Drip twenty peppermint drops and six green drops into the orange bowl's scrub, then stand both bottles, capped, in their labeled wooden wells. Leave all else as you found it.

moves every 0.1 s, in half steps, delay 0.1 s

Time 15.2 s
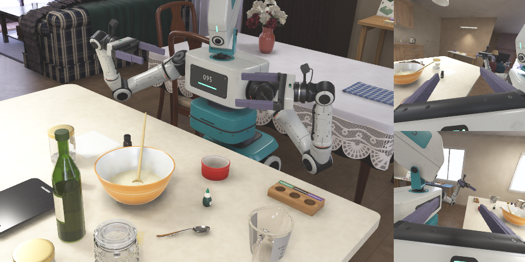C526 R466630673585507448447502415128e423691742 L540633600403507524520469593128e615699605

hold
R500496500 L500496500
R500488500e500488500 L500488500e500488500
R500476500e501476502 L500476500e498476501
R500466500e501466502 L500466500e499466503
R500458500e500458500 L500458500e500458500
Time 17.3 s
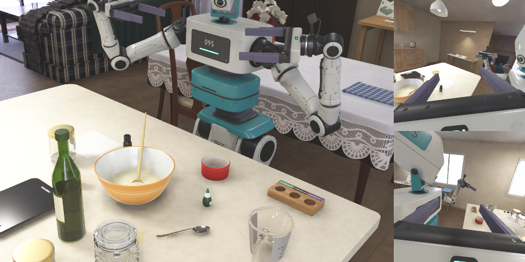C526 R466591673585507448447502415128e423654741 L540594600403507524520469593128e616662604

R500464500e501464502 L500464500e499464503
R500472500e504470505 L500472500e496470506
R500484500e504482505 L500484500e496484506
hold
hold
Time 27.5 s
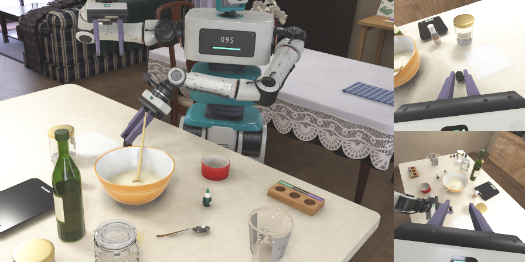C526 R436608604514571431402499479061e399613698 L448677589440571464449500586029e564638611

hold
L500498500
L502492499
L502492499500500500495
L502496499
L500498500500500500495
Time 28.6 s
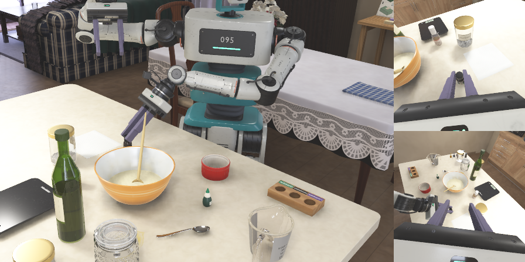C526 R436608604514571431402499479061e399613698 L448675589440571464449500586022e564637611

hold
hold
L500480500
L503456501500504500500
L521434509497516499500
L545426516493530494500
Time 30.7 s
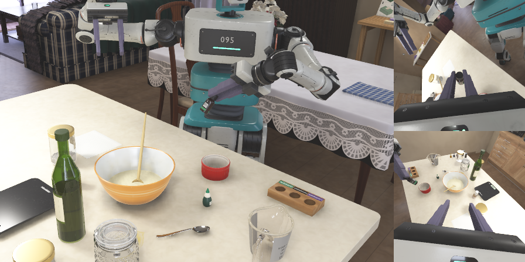C526 R437608604514570431402499479061e399613698 L520632581433554551573562530022e609627602

L536490473491524516500
L518494486495512509500
L505500496
hold
hold
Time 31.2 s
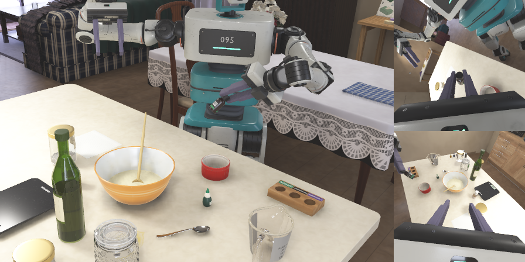C526 R436608604514571431402499479061e399613698 L527630576436550558569571515022e602621600

hold
R502502499
R504504494499496498500
R511508489499490496500e500512489
R517512483499486496500e500516483
R525516477499482496500e499520481
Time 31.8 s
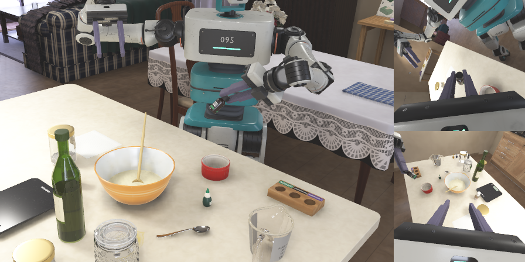C526 R438610603519570431403501474061e399614697 L527630576436550558569571515022e602621600

R532518472496478495500e501524476
R541520467494474496500e503528464
R552520462494470496500e504530455
R563520458492466497500e506526450
R571520457490464497500e508522449
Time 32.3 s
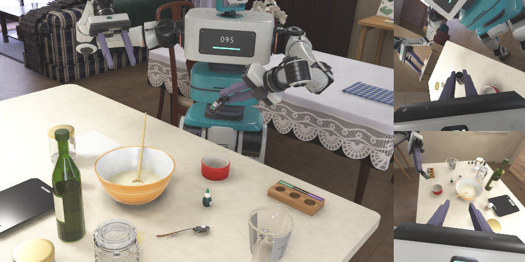C526 R448614595536567435411503454061e400621688 L527630576436550558569571515022e602621600

R580518457488462498500e511518446
R590516460487460501500e513514441
R597514461484460502500e514506443
R599514467484460504500e516500442
R601516473485460506500e522494435
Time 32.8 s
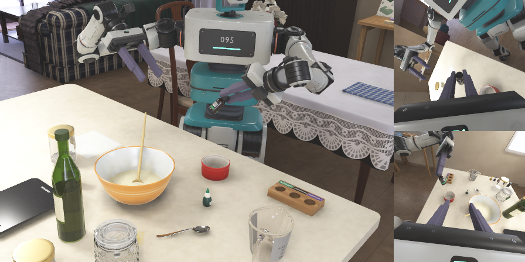C526 R474620583560560447437495422061e403625672 L527630576436550558569571515022e602621600

R599516478484462509500e520490442
R592516483485466510500e523484444
R583516486485468510500e521478451
R576518491485472510500e519478460
R564518494487476510500e521478461
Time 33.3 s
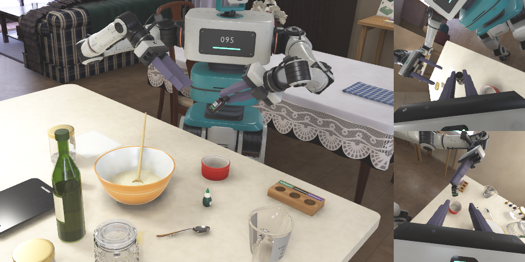C526 R499625578570560462468478408061e409621655 L527630576436550558569571515022e602621600

R554516496489480511500e519478467
R542514498491484510500e516484474
R530512499494488507500e510486483
R517508500497492503500e505490491
R509502501498496501500
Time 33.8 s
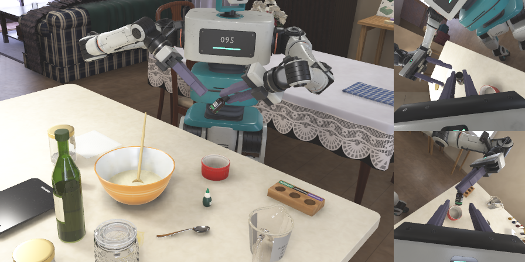C526 R512629577571563468486469406061e414616647 L527631576436550558569571515022e602621600

R503500501
hold
hold
hold
R513512495500500500482
R527526487
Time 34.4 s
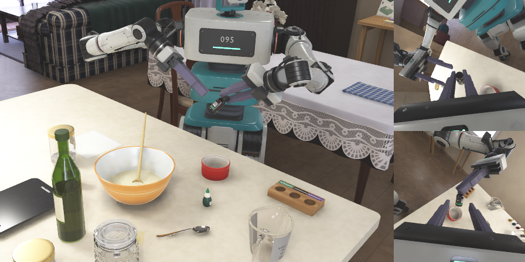C526 R512629577571563469487468406061e415616647 L527630576436550558569571515022e602621600

R536534481
R538536481
R533530485
R525524488498500501500
R515514494
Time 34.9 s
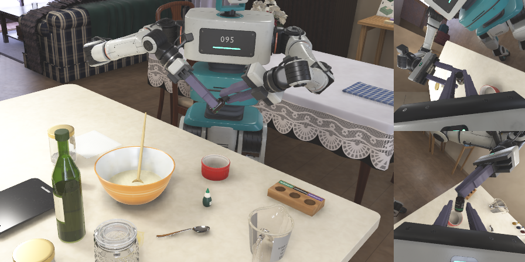C526 R521637573571563469487468406043e420619641 L527630576436550558569571515022e602621600

hold
R500500500
R500500500500500500460
R500500500500500500460
R500500500500500500460
hold
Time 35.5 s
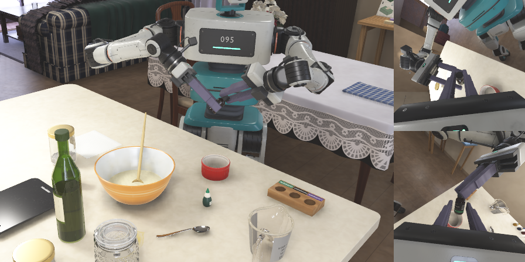C526 R523639572571563468487467406043e421620640 L527630576436550558569571515022e602621600

hold
R500500500500500500472
hold
hold
L500500500500500500516
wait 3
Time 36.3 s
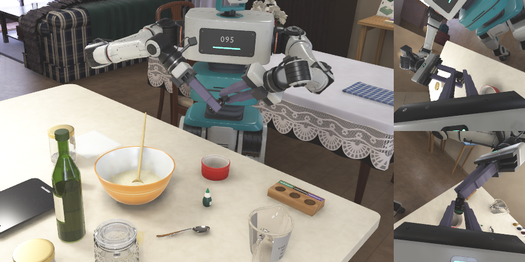C526 R523639572571563468487467406027e421620640 L527630576436550558569571515034e602621600

L502498499493498499500
L502498499483492496500
L502498499470488495500
L503500497455488494500
L503500497445490496500
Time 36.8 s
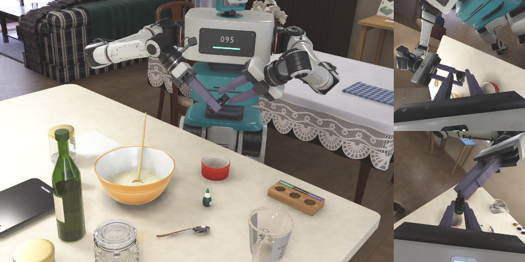C526 R523639572571563468487467406027e421620640 L527630576435559548570571509038e608622601

L500502496436496497500
L498504494429502500500
L496504495426508504500
L495504498429516507500
L495504498436524508500
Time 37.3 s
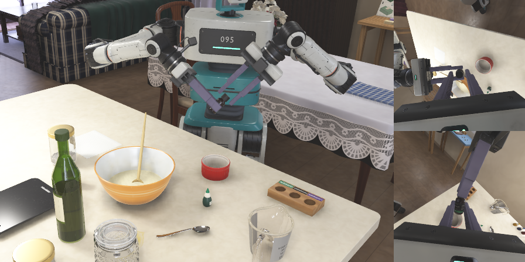C526 R523639572571563468487467406027e421620640 L527631575435576502571562467038e624623605

L497504497444530505500
L497502499452538498500
L498500501467532494500
L500500500486516497500
hold
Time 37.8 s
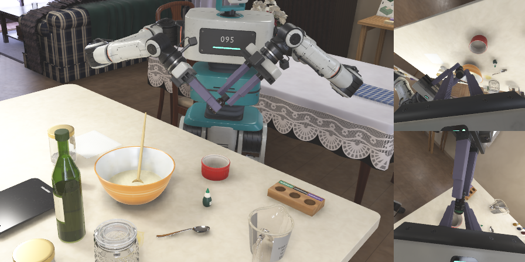C526 R523639572571563468487467406027e421620640 L526631574431571485554536424038e629627608

hold
hold
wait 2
L500500500500500500462
hold
hold
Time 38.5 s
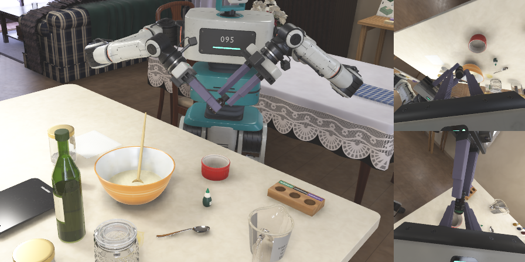C526 R523639572571563468487467406027e421620640 L526631574431571485552535422038e630627608

hold
hold
hold
L500500500504494500500
L500500500531468507500
R500498500 L502500499559440513500
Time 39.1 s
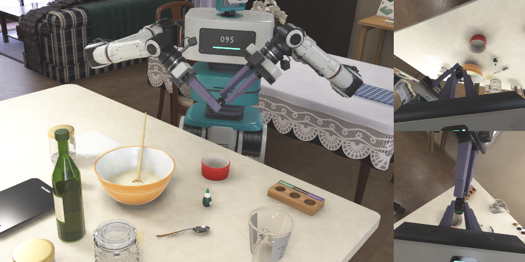C526 R523639572571563469488468406027e421620640 L526631574431571485554536424021e629627608

L502500499573426516500e504492500
L500500500575424515500
L500500500575424515500
L500500500575426515500
L500502500572426514500
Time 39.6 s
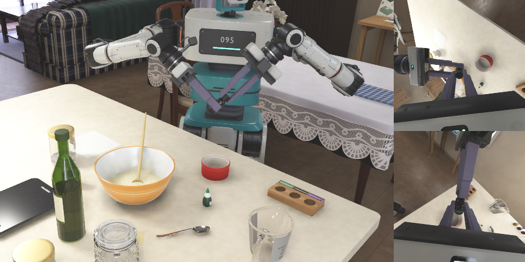C526 R523639572571563468487467406027e421620640 L526631574431571485571570504021e630626609

L500502500572426514500
L501500502573426516500
L500500500573426516500
L500500500573426516500
L500500500573426516500
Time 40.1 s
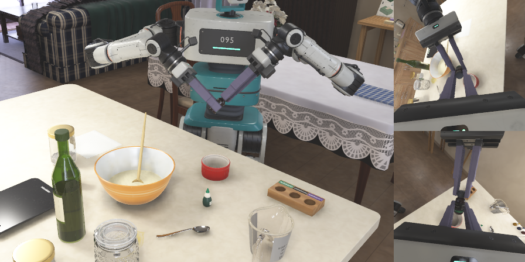C526 R523639572571563468487467406027e421620640 L526631574431571485527544586021e630625609

L500500500573426516500
L500500500573426516500
L500500500573426516500
L500500500573426516500
L500500500573426516500
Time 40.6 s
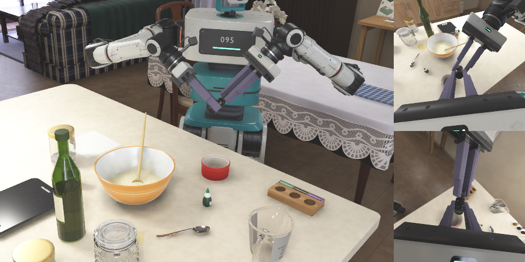C526 R523639572571563468487467406027e421620640 L526631574431571485458477588021e631625609

L500500500572426514500
L500500500572426514500
L500500500573426516500
L500500500573424516500
L500500500572424514500
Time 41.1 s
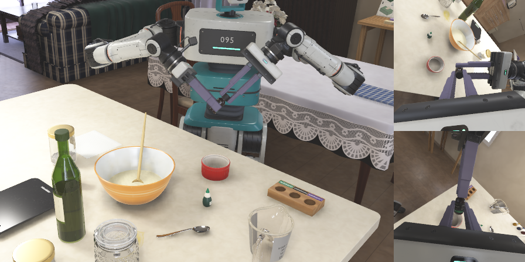C526 R523639572571563468487467406027e421620640 L526631574431571486428433518021e631625609

L500500500572426514500
L499500498573426516500
L501502497573426516500
L502502499568430514511
L500500500542456507500
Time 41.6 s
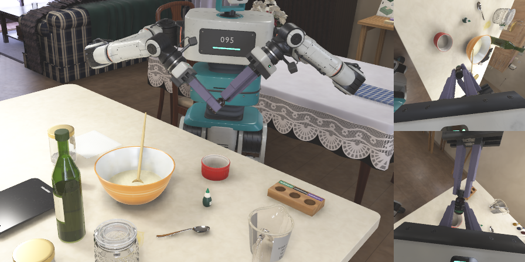C526 R523639572571563468487467406027e421620640 L526631574430570486465450421021e631625609

hold
hold
L500500500496506500500
L500500500470532495500
L500500500439560488500
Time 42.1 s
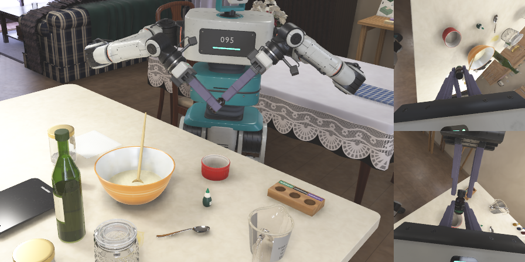C526 R523639572571563468487467406027e421620640 L527631574431571486482464409032e631624609

L500500500428572486500
L500500500427576484500
L500500500425576485500
L500500500425576485500
L500500500427576484500
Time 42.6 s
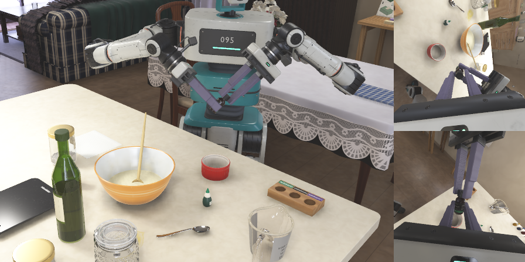C526 R523639572571563468487467406027e421620640 L526631574431571485433430476032e631625609

L500498500428576486500
L500500500426576487500
L500500500426574487500
L500500500425574485500
L500500500425576485500
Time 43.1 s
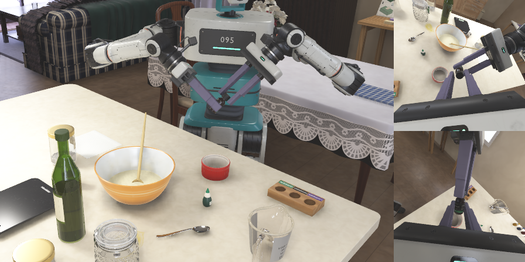C526 R523639572571563468487467406027e421620640 L526631574431571485442457569032e631625609

L500500500427576484500
L500500500432570486500
L500500500458544491500
hold
hold
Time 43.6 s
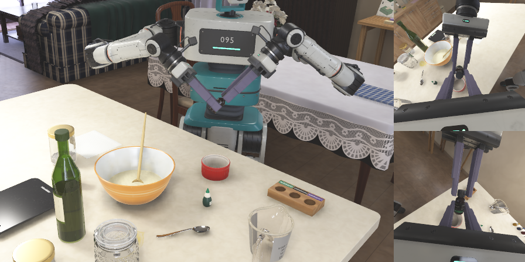C526 R523639572571563468487467406027e421620640 L527631574431571485496516599032e631625609

L500500500500500500468
hold
hold
hold
hold
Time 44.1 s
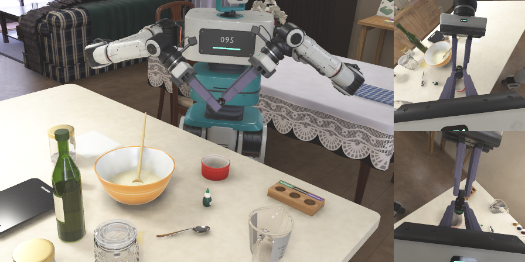C526 R523639572571563468487467406027e421620640 L527631574431571486497517598021e630625609

hold
L500500500505494502500
L500500500531468507500
L500500500559440513500
L500500500572426514500
L500500500574424513500
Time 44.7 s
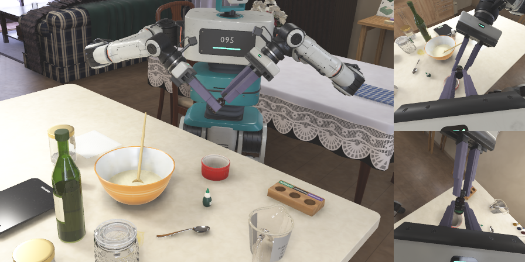C526 R523639572571563468487467406027e421620640 L527631574431571485466486593021e631625609

L500500500573424516500
L500500500573424516500
L502500499575424515500
L500500500575426515500
L500500500572426514500
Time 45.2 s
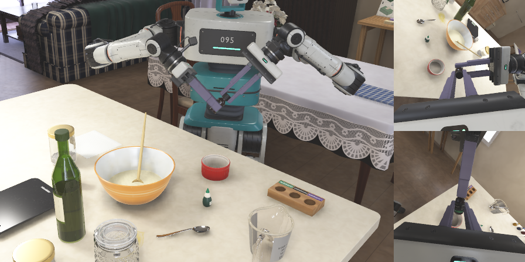C526 R523639572571563468487467406027e421620640 L527631574431571485428433520021e631625609

L502500499574424513500
L502500499575424515500
L502500499573424516500
L502500499572424514500
L500500500570430513500
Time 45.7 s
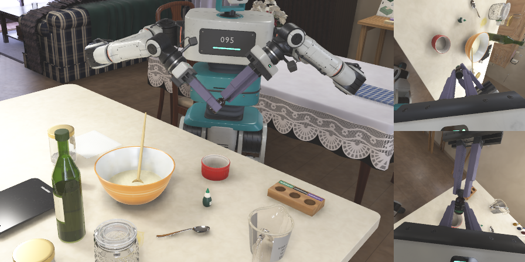C526 R523639572571563468487467406027e421620640 L527631574430570485459444428021e632625609

L503498501544458508500
L504494500514486503500
L504496500
L503498501
hold
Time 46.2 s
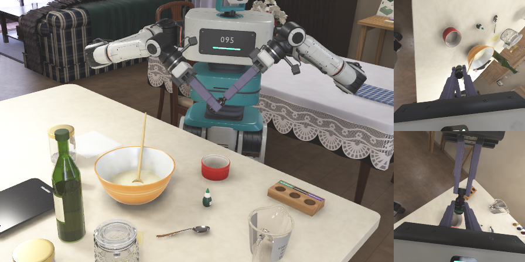C526 R523639572571563468487467406027e421620640 L527630574430570485484464408021e632624609

hold
L512488502
L526476505
L535466507
L538458509
L545452510
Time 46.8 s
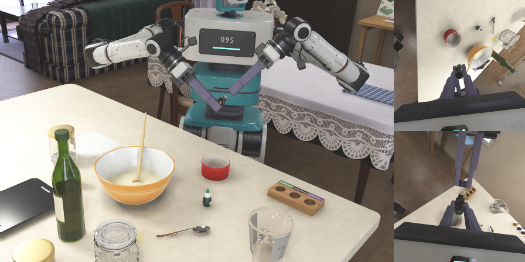C526 R523639572571563468487467406027e421620640 L532626575430570485484464408021e635622610

R497500499 L548450511
R482502488495504504500 L540460508
R462502474488508507500 L526474505
R437502461481510512500 L512488502
R417504449477514518500
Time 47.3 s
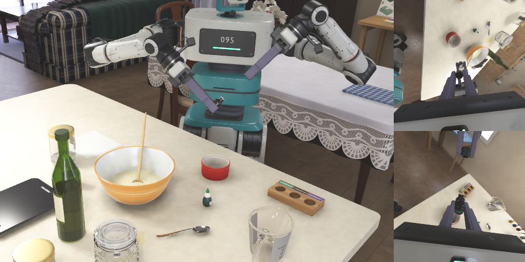C526 R519639569568563464485463408027e419620641 L543614578430570485484464408021e640617613

R406504443476516520500
R404504442475516525500e480486525 L500500500
R404504442476516527500e484484519 Le495502498
R404502442479516528500e490488513
R399504441483518528500e493492509
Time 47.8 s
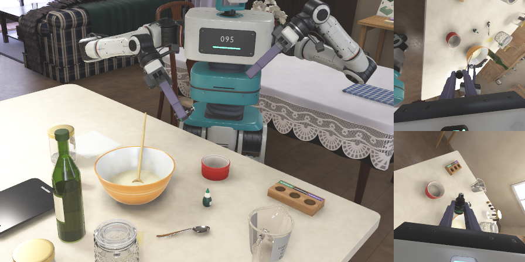C526 R494640554549564441484440422027e414617648 L543614578431570485483464408021e640617613

R400504443486518529500e497490503
R406502447487516531500
R414502452488514529500
R434502464492510523500
R456500477495508515500
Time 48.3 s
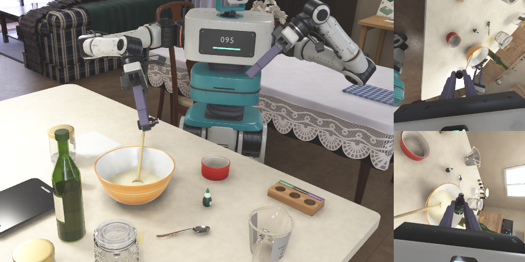C526 R468642538521565427492426433027e413615649 L543614578431570485483464408021e640617613

R480500488
hold
R500500500
hold
R501498497498496505500
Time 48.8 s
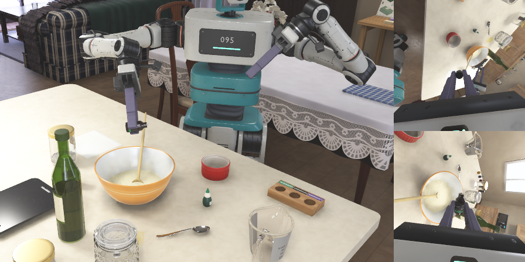C526 R462642535514564425495425435027e413615648 L543614578431570485483464408021e640617613

R502486488494472535500
R507474480489444565500
R515470477486434579500
R523472478485432581500
R529474480485432581500
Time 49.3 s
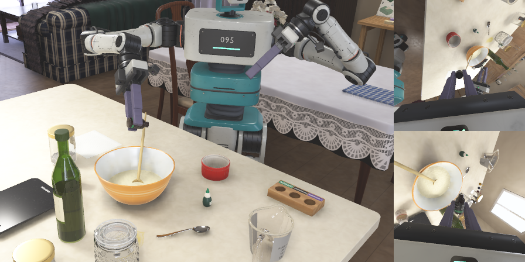C526 R464636531514564425555432452027e416611645 L543614578431570485483464408021e640617613

R535478484487432581500
R540484488487432581500
R539488491487436574500
R526494494490460545500
R511498496495486515500
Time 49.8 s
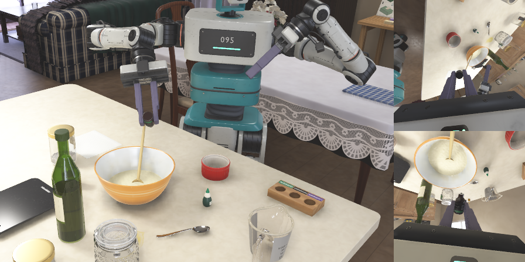C526 R474632527514564425599489509027e422604638 L544614578431570485483464408021e640617613

R504500494
R504500494
R506500493
R504500494
R502500495
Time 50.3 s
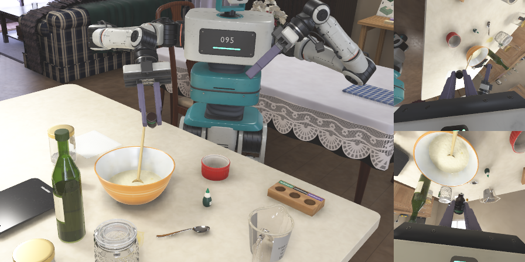C526 R476632525514564424599492512027e424603637 L543614578431570485483464408021e640617613

R502500495
R503500492
R503500492
R504500494
R502500495
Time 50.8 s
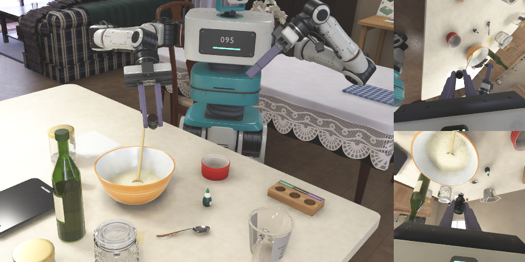C526 R476632524514564425599492512027e425603636 L543614578431570485483464408021e640617613

R501500493
R501500493
R501498493
R501498493
R503498492
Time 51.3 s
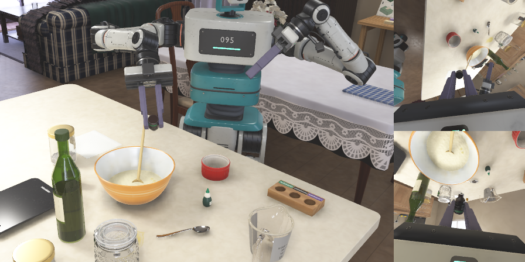C526 R477632522514564425599492511027e427603634 L543614578431570485483464408021e640617613

R501500493
R501500493
R500500494
R500500494
R501500493
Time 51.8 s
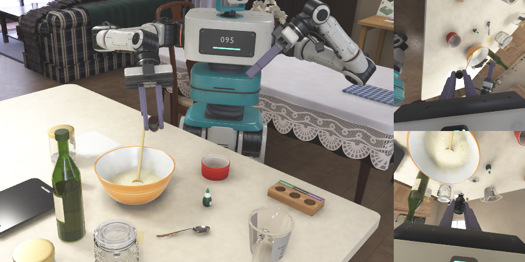C526 R477632520514564424599492511027e428603633 L543614578431570485483464408021e640617613

R501500493
R499500492501500502500
R499500492
R500498494
R500498494
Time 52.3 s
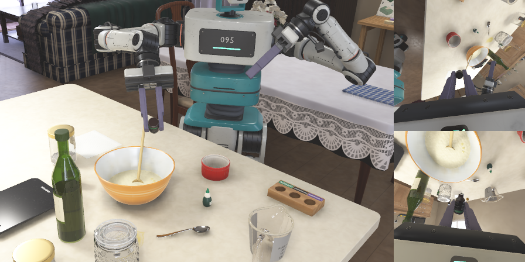C526 R477632518514564425599492511027e430603632 L543614578431570485483464408021e640617613

R499498492
R499500492
R500500494
R498500494
R497500493
